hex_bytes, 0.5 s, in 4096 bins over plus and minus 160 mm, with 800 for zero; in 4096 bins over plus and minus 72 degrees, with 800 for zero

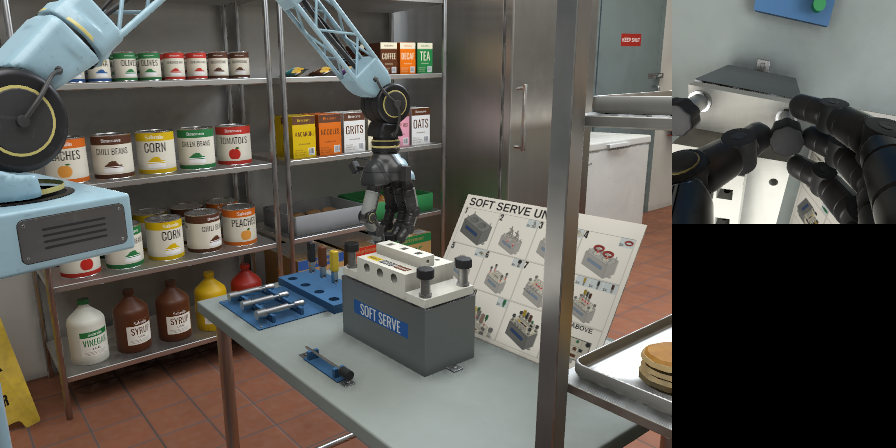R 99 323 1248, -1 100 0, 74 0 68, 26, tips 0 -23 175, 30 13 175, 0 26 178, -30 14 175. Base. Camera 527, -1 23 97, 100 3 0

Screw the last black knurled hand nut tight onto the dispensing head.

8067F98037FF7FEE05EF080080080080080F7FF8007F47F4800800800800800800
